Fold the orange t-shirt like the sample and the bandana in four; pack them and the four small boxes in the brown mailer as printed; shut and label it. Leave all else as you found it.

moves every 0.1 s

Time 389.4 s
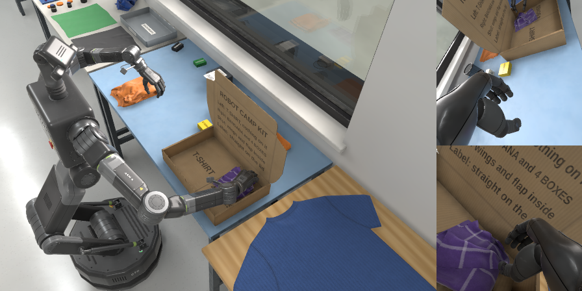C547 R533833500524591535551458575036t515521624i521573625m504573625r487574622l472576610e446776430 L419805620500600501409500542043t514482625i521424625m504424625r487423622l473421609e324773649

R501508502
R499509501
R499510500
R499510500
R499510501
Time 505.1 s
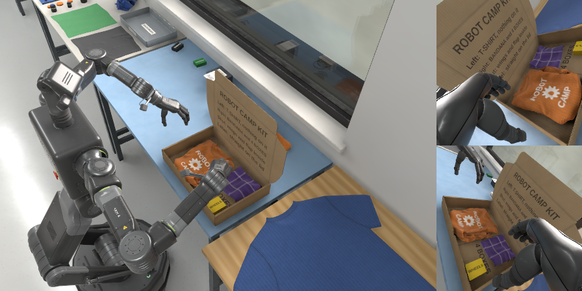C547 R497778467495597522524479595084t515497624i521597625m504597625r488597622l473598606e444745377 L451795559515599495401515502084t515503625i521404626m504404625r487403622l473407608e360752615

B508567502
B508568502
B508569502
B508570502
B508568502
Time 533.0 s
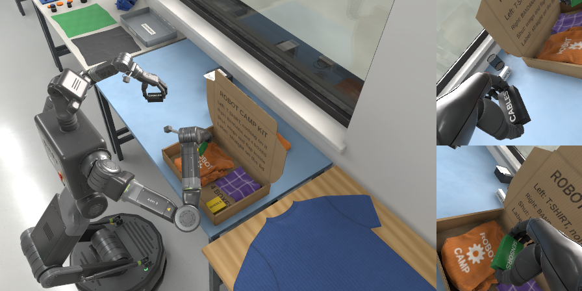C547 R481798519498600508536493593064t515508624i521587626m504587625r488588622l473584609e474788427 L426795599508600496400508495070t515493625i521408625m504408625r488412622l473411609e330789621

B488433493
B488433493
B488434493
B489437494
B489439494
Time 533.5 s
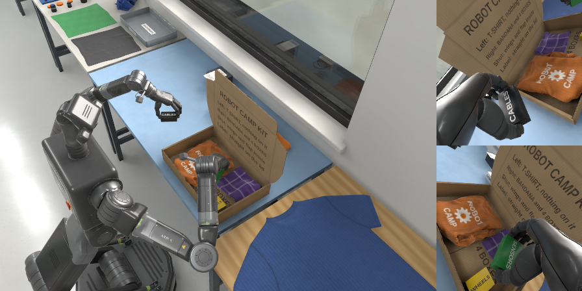C547 R499798484498600509538493592064t515508624i521587626m504587625r488588622l473584609e489788392 L445795565508600496400508497070t515493625i521408625m504408625r488412622l473411609e351789589

B490443494
Lt500485499i500510501 B490447495
B492452495
B493458496
B494464496
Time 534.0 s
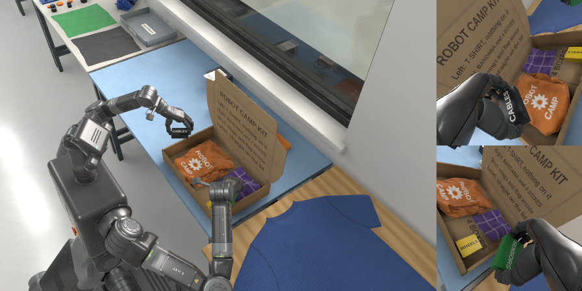C547 R511798457498600509540493591064t515508624i521587626m504587625r488588622l473584609e500788364 L459795540508600496400508499070t515493625i521408626m504407625r488412622l473411609e366789564

B494470497
B496476498
B497483498
B498491499
hold
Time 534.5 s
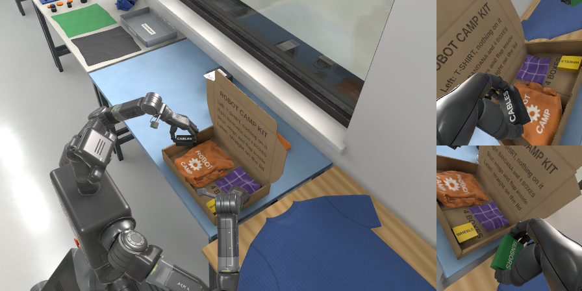C547 R515798447498600509541493591064t515508624i521587626m504587625r488588622l473584609e505788353 L464795530508600496400508500070t515493625i521408626m504407625r488412622l473411609e371789554

hold
hold
hold
Rt499518499i501490500m500494499
hold
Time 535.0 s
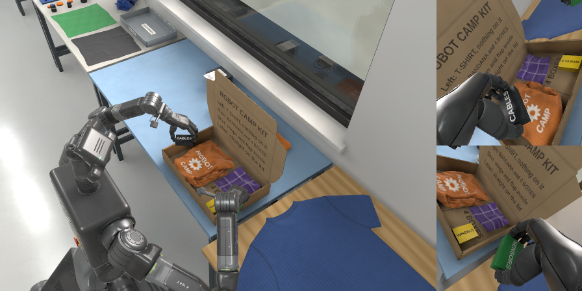C547 R515798448498600508541493591064t515508624i521587626m504587625r488588622l473584609e505788353 L464795531508600496400508500070t515493625i521408626m504407625r488412622l473411609e372789554

hold
hold
R497499503500497500500
R495499507500494500500
R492500511500490500500t501519499
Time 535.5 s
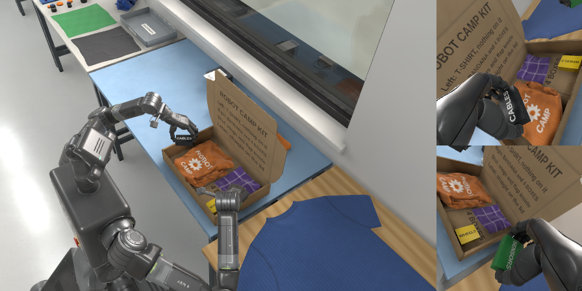C547 R514798450498600508535493593064t514507624i522587626m504587625r488588622l473584609e505789354 L464795531508600496400508500070t515493625i521408626m504407625r488412622l473411609e372789554

R490502514500488500500
R488504518500485500500
R486505520500484500500
R484507521500483500500
R484509521501483500500
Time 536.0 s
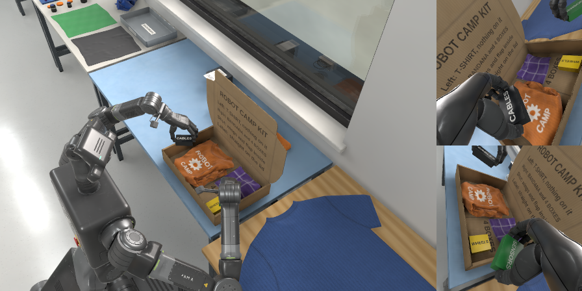C547 R507801460496600507507493600064t515508624i522587626m504587625r488588622l473584609e507792364 L464795531508600496400508500070t515493625i521408626m504407625r488412622l473411609e372789554

R484511522501483500500
R484511522500484500500
R483512523500484500500
R483513524500484500500t502519498
R482515524501483500500
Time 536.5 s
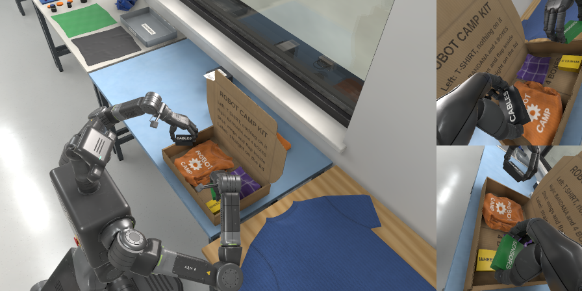C547 R498808473493600505476493597064t515508624i522587626m504587625r488588622l473584609e508797378 L464795531508600496400508500070t515493625i521408626m504407625r488412622l473411609e372789554

R482515524501483500500
R482517524500483500500 Lt502485499i499510500
R481518525500484500500
R481520524501485500500
R483521521501487500500
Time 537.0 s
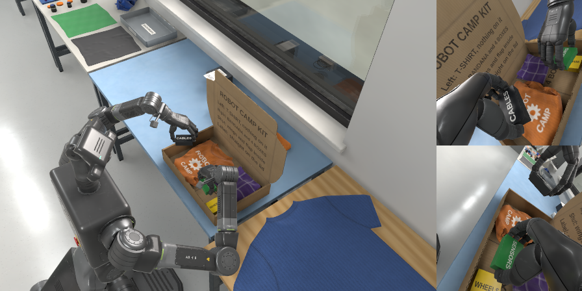C547 R489819487492600503448493585064t516508624i522587626m504587625r488587622l473584609e505802394 L464795531508600496400508500070t516493625i521408625m504408625r488412622l473411609e372789554

R487518516500490500500
R491513512500492500500
R495506506
hold
R500499498501500499500
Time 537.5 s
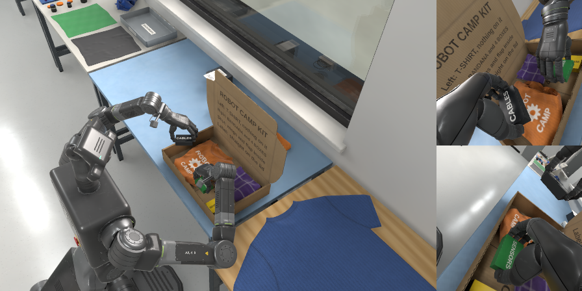C547 R485824491491600502440493580064t516508624i522587626m504587625r488587622l473584609e503804400 L464795531508600496400508500070t516493625i521408625m504408625r488412622l473411609e371789554

R500498498
Lt500485499i500511501m501505500
hold
hold
R500499498
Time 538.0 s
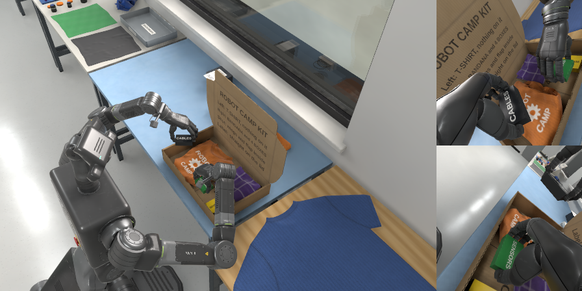C547 R485824491492600503440493580064t516508624i522587626m504587625r488587622l473584609e503804400 L464795531508600496400508500070t515493625i521408626m505408625r488412622l473411609e371789554

R501499498t500518499i499490500
hold
R500499498
hold
hold
R496505500
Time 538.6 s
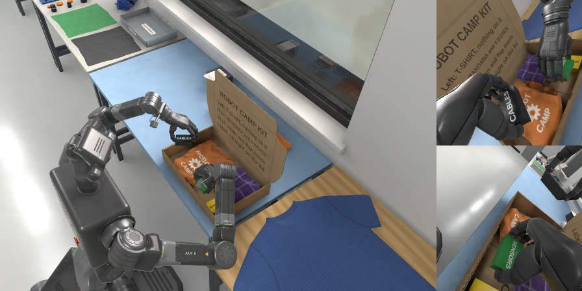C547 R485824491492600503440493580064t516508624i521587626m504587625r488587622l473584609e503804400 L464795531508600496400508500070t515493625i521409626m505408625r488412622l473411609e371789554

R494511500
R495517500
R498520499
R499521499
R500520498
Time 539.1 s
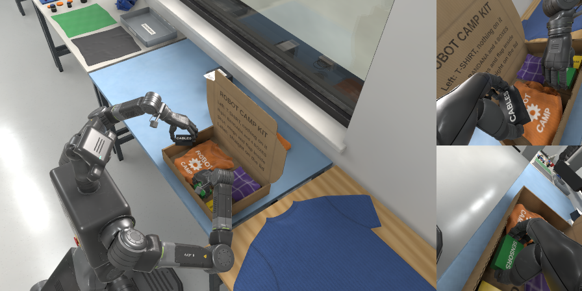C547 R484835491492600503440493580064t516508624i521587626m504587625r488587622l473584609e501808399 L464795531508600496400508500070t515493625i521409626m505408625r488412622l473411609e372789554

R500517498
R500515499t499519498
R499511499
R499509499
R500506499
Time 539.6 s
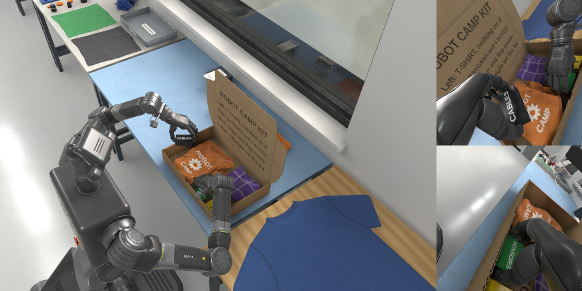C547 R484842491492600503440493580064t515508624i521587626m504587625r488587622l473584609e499811397 L464795531508600496400508500070t515493625i521409626m505408625r488412622l473411609e372789554

R500504499
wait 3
Rt500509500i500495500m500497500r500499500
Rt499500500i500499500m500499500r500499500
Rt500499500i500501500m500501500r500501500l500501500
Rt500499500i500502500m500502500r500502500l500502500
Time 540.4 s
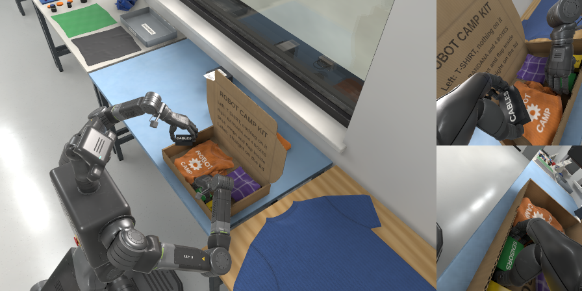C547 R484843491492600503440493580068t515505624i521588626m504588625r488588622l472584609e498812397 L464795531508600496400508500070t515493625i521409626m505408625r488412622l473411609e372789554

Rt500499500i500503500m500503500r500503500l500503500
Rt500498500i500503500m500503500r500503500l501501500
Rl500501500
Ri500499500m500501500l500502500
Rt500498500i500499500l500501500
Rl500501500
Rl500501500
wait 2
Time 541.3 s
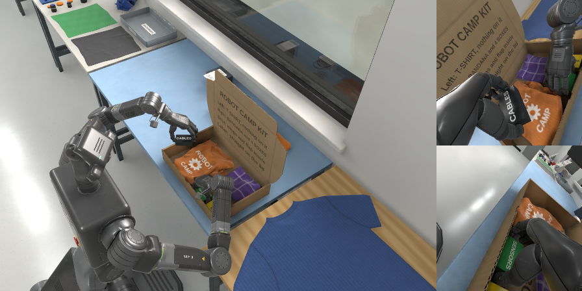C547 R484843491492600503440493580073t515502624i521590626m504591625r488591622l472589609e498812397 L464795531508600496400508500070t515493625i521409626m505408625r488412622l473411609e372789554

R500495499
R500491499
R500486499t500499500l500503499
R499482499i500501500r500501500l500505498
R499476499
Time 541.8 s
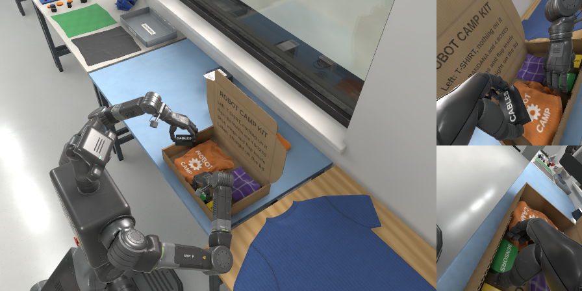C547 R484836491492600503440493580074t515502624i521591626m504591625r488592622l472592608e500810398 L464795531508600496400508500070t515493625i521409626m505408625r488412622l473411609e372789554

R500473499
R500481499l500500501
Rl500500501
hold
hold
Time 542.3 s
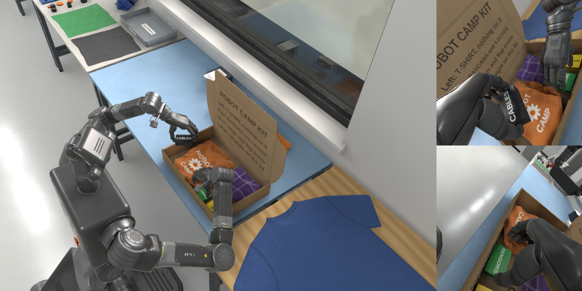C547 R484830491492600503440493580075t515501624i521591626m504591625r488592622l472593608e501807399 L464795531508600496400508500070t515493625i521409626m505408625r488412622l473411609e372789554

R501492496i500501500m500501500l500501500
R503483494t500499500r500501500
R507474490i500501500m500501500l500501500
R509469487i500502500m500502500r500502500l500501500 L500499498
R511467484500503501500 L503499496500502500500
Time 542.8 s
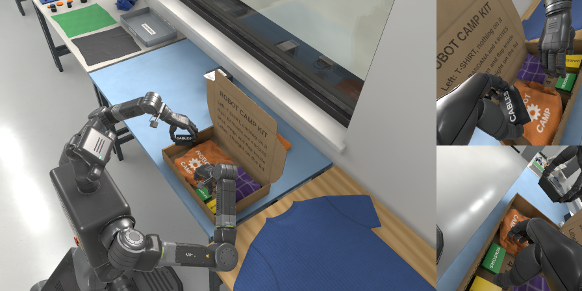C547 R487819487492600503441493580077t515501624i521593626m504593625r488594622l472594607e504803398 L464796531508600496400508500070t515493625i521409626m505408625r488412622l473411609e372789554

R513469481501507501500t500499500l500501499 L507500494500505500500
R514471478501511501500 L511502492500509500500
R515473476502515502500i500501500m500501500r500501500l500501500e508489471 L514504489500512500500
R515474475502517502500t501499500l501499501 L516506486500513500500
R515475473502517502500m500501500r500501500l501499501 L517508485501514500500
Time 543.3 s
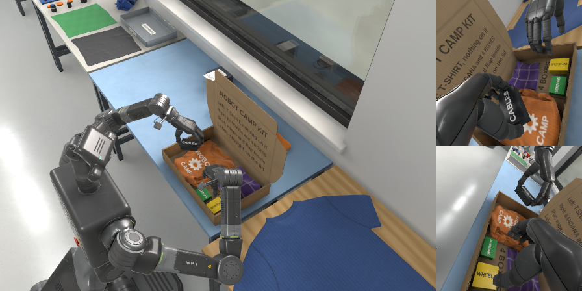C547 R495804476491599508463489592080t515499624i521594626m504594625r488595622l472595607e508797385 L471798526507600494402508519070t515493625i521409626m505408625r488412622l473411609e379791553

R515476471503516501500l500501500 L518510485501515499500
R516478469503516501500t500499500i500501500m500501500r500501500 L518511484500515499500
R516481467502517502500 L518512484500515500500
R516482466502517502500t500499500i500501500m500501500r500501500l500502499 L518513484500515500500
R517484464502516502500t500499500m500501500 L517514483500514500500t502485499i499510500m499505500
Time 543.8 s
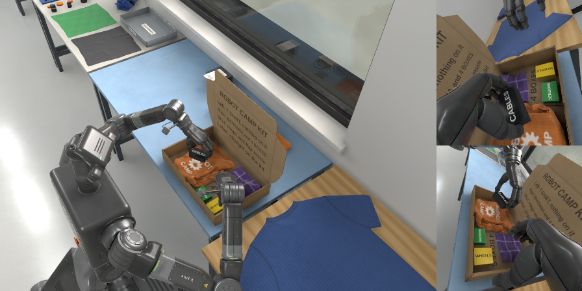C547 R504794459492598516493483598082t515498624i521596626m504596625r487596622l472597606e507792365 L481805518505600493412508546070t515493625i521409626m505408625r488412622l473411609e390794549

R517487463502516502500t500499500i500501500m500501500r500501500 L516515483500514500500
R515491464502515501500 L517518483500515499500
R514494467501513501500 L517520483500515499500
R511496474501510501500 L517523482500515500500
R508497482501507501500 L517523483500514500500
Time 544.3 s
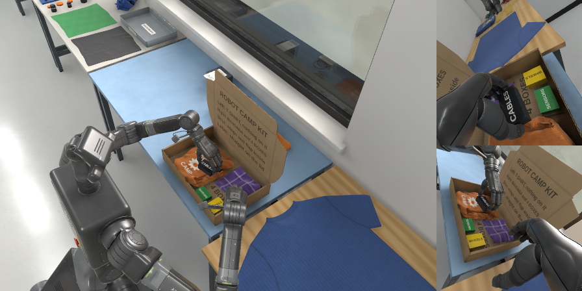C547 R512790442494598521517480596084t515497624i521597626m504596625r487597622l472598606e500786343 L491817508503600492428508569070t516493624i521408625m504408625r487412622l473411609e402798543

R504498490500504500500 L515524483500514500500
L513521485500512499500t499485499
L510517488500509499500
R498499501500500500500 L506512492500506499500
L502505496500503500500
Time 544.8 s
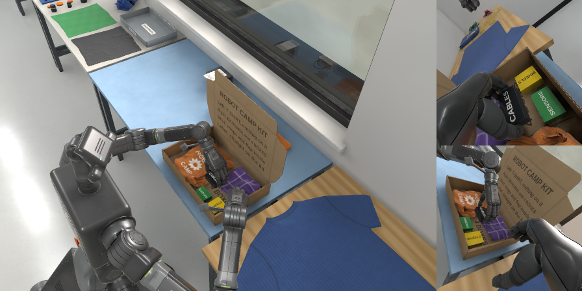C547 R513790440494598521520480596084t515497624i521597626m504596625r487597622l472598606e499785340 L497827502502600491441508580070t515493624i521409625m504408625r487412622l473411609e411801536

L500501499500501500500
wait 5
R498499501
hold
hold
hold
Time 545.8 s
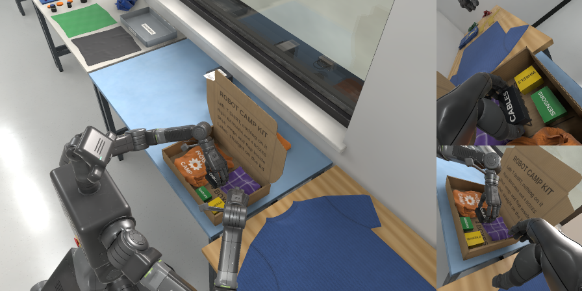C547 R513790440494598521520480596084t515497624i521597626m504596625r487597622l472598606e499785340 L497827501502600491441508581070t515493624i521409625m504408625r487412622l473411609e411801536

L498504498
L498510497
L498515498
L499517500
L499518500
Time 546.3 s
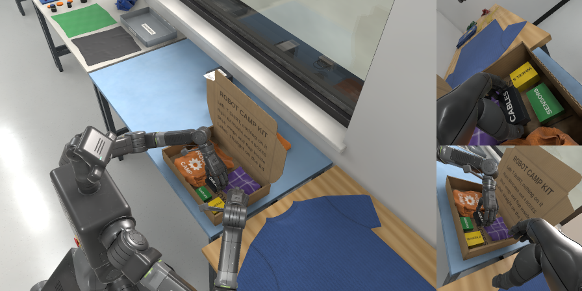C547 R513790440494598521520480596084t515497624i521597626m504596625r487597622l472598606e499785340 L497834501501600491441508581070t515493624i521409625m504408625r487412622l473411609e410804534

L499516500
L498514500
L498512500
L499509500
L499508500t501481499m501506500r500502500l500501500
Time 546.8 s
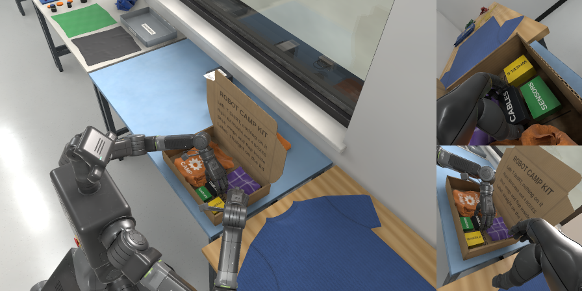C547 R513790440494598521520480596084t515497624i521597626m504596625r487597622l472598606e499785340 L497841500502600491441508581070t515493624i521409625m504408625r487412622l473411609e409807533

L499506500
L499504501
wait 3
L499499500t501484499i500510500m500505500l499500500
L499499499t500493500i500506500m500503500r500497500l500497499
Lt500504500i500499500m500499500r500493500l500494498
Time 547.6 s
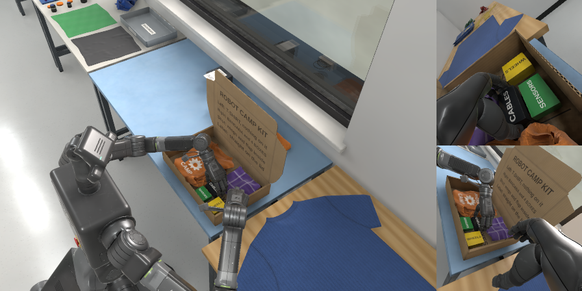C547 R513790440494598521520480596084t515497624i521597626m504596625r487597622l472598606e499785340 L497843500502600491441508581070t515493624i521408625m504408625r487413622l474417611e409808532

Lt500508500i500498500m500498500r500492500l499487496
Lt500507500i500497500l498488496
Lt500505500
Lt500501500i500499500
hold
hold
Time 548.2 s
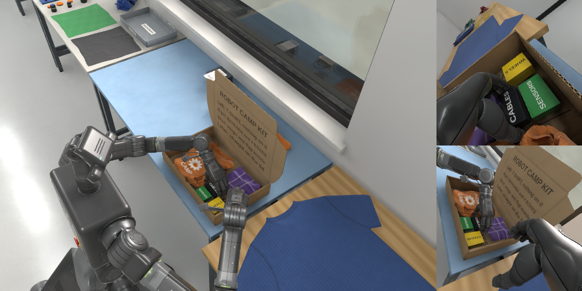C547 R513790440494598521520480596084t515497624i521597626m504596625r487597622l472598606e499785340 L497843500502600491441508581080t515501625i521405625m504406625r487405622l473406607e409808532

L499492500
L499484500
L499476500
L499470500
L497461503e505482509
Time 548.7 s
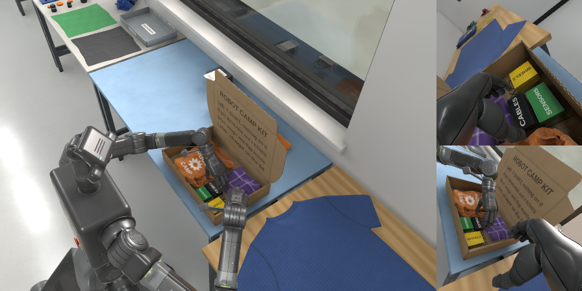C547 R513790440494598521520480596084t515497624i521597626m504596625r487597622l472598606e499785340 L497832500502600491441508581080t515501625i521405625m504406625r487405622l473406607e410805534

L494457506e503479511
L492459509
L490466511i500501500
L489474512500495500500
L489482512500489500500l499499500
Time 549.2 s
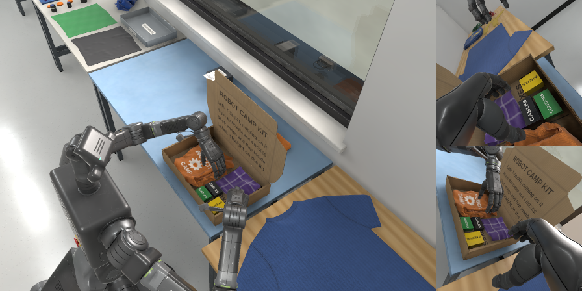C547 R513790440494598521520480596084t515497624i521597626m504596625r487597622l472598606e499785340 L493814506502600492437508577080t515501625i521406625m504406625r487405622l473406607e409796540

L489487512499486499500t500499500m500501500
L488488513499485499500t500501500i500501500m499500500r500501500
L487488513499485499500t500496501i500503501m500501500
L487489513499485499500t500501500i500501500
L487490514500485499500t500496500i500503500m500501500
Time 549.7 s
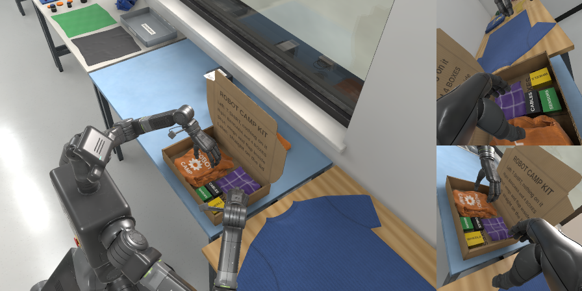C547 R513790440494598521520480596084t515497624i521597626m504596625r487597622l472598606e499785340 L487808512507599491418510557077t515500625i521408626m504407625r487406622l472405607e399796545

L486490514500485500500t500501500i500499500m500501500
L485490514499485500500t500499500i500501500m500501500
L485491514499485499500i500499500r500501500l500501500
L484492515500485499500
L483493516500485499500m500501500r500501500
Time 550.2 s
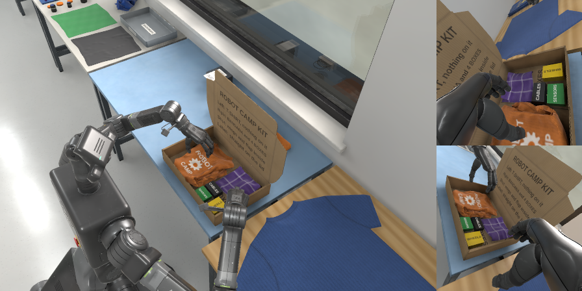C547 R513790440494598521520480596084t515497624i521597626m504596625r487597622l472598606e499785340 L480804520510599493406512531075t515498625i521408626m504408625r487407622l472406607e387795549

L483493516500485499500t500499500i500502500
L483494516500485499500t500494500i500504500m500502500r500501500
L482494517500485500500t500502500i500499500m500501500
L481495518499485500500t500497500i500502500m500502500l500501501
L481495518499485499500t500502500i500499500m500499500l501503501
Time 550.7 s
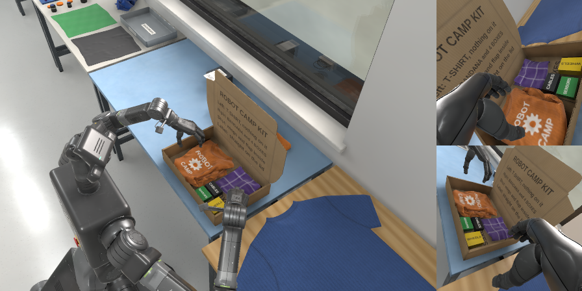C547 R513790441494598521520480596084t515497624i521597626m504596625r487597622l472598606e499785340 L470801530513599495401513504071t515496625i521410626m504410625r487408622l472406608e375794552

L481497518500485499500m501500500r500501500l500501501
L480497519500485499500m500499500
L480497519500486500500m500501500
L480497518500487500500t500498500i500502500
L482499517500488500500t500501500i500500499
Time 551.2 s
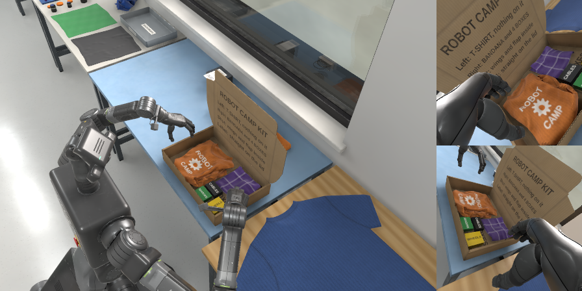C547 R513790441494598521520480596084t515497624i521597626m504596625r487597622l472598606e499785340 L460800540515599499404515478071t515497625i521411625m504410625r487409622l472407608e362791553

L486499513500490499500t500498500i500501500m500501500
L490499509500493500500t500492500i500504500m500503500
L494499504500496500500t500500499i500499500m500499500
L498499502i500498500m500499500
L500499501500500500500
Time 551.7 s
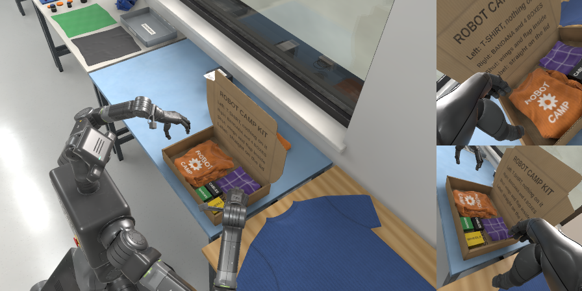C547 R513790441494598521520480596084t515497624i521597626m504596625r487597622l472598606e499785340 L457800543516599500406515469071t515496624i521410625m504410625r487409622l472407608e357789553

L500499500t500502500
hold
R499499500 B501506499
B504517499
B506529498
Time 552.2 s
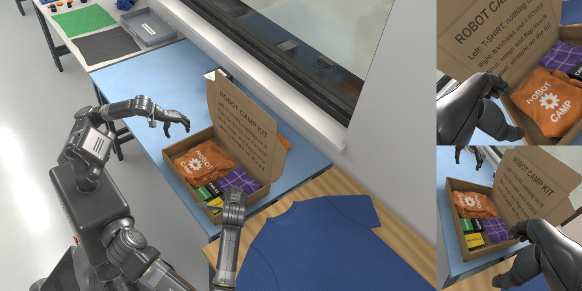C547 R511790443494597522520480596084t515497624i521597626m504596625r487597622l472598606e497785343 L456799546516599501406515469072t515497624i521410625m504410625r487409622l472407608e356789556

B508540497
B510548496
B512556495
B513560495
B513561495
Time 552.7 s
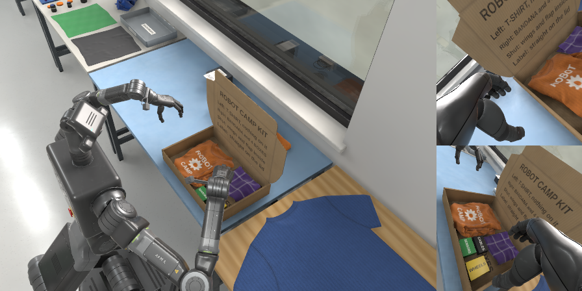C547 R500790470495598521521480596084t515497624i521597626m504596625r487597622l472598606e485785367 L446800574516599500406515471072t515497624i521410625m504410625r487409622l472407608e347789582

B513562495
B512559495
B511554495
B510545496
B508537497
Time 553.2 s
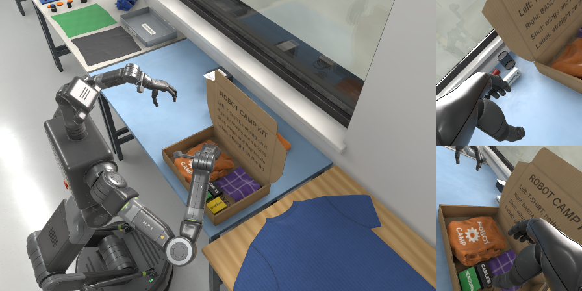C547 R488790496495598521523480595084t515497624i521597626m504596625r487597622l472598606e472785393 L436800600516599499405515472072t515497624i521410625m504410625r487409622l472407608e338789611

B505526498
B503513499
B503506498
B509509492
B520518484
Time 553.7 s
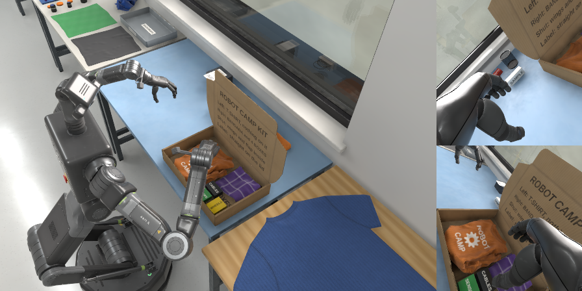C547 R488790499496597522525479595084t515497624i521597626m504596625r487597622l472598606e468785401 L438799605516599500405516474072t515497624i521410625m504410625r487409622l472407608e338789620

B530528477
B537536471
B542540467
B544541466
B542540467
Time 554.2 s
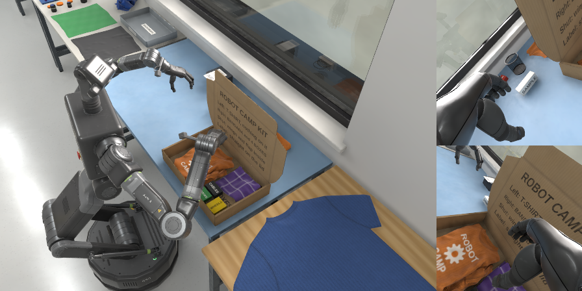C547 R496790516498598522535480591084t515497624i521597626m504596625r487597622l472598606e466785417 L459800627516599497402515485072t515497624i521410625m504410625r487409622l472407608e359789649

B537535470
B531529475
B521520483
B511511491
hold
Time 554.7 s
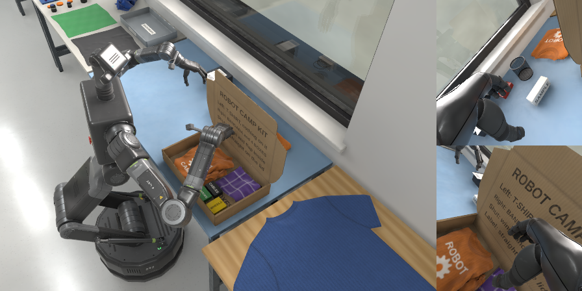C547 R502790524499598522542481589084t515497624i521597626m504596625r487597622l472598606e464785428 L472800637515599496401515492072t515497624i521410625m504410625r487409622l472407608e377789669

hold
hold
hold
hold
hold
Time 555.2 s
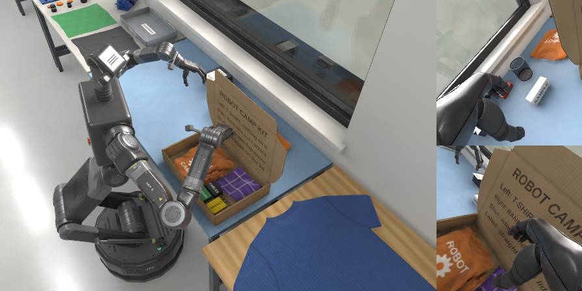C547 R502790523499598522542480589084t515497624i521597626m504596625r487597622l472598606e465785429 L472800636515599496401515492072t515497624i521410625m504410625r487409622l472407608e377789669

hold
hold
L504502501500497500500
L510505504500494500500
L517509507500491500500
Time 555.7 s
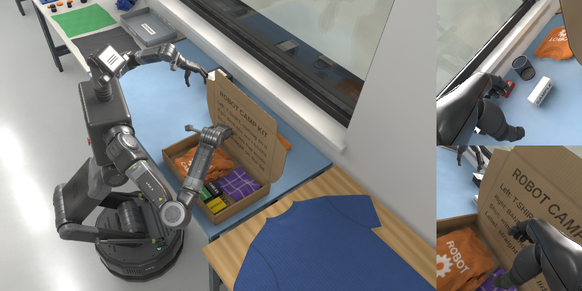C547 R502790523499598522542480589084t515497624i521597626m504596625r487597622l472598606e465785429 L475802637515599497402515486072t515497624i521410625m504410625r487409622l472407608e379790668

L522512509501488499500
L525514510501486499500
L527515510501485499500
L528516511501484499500
L529517512501483499500
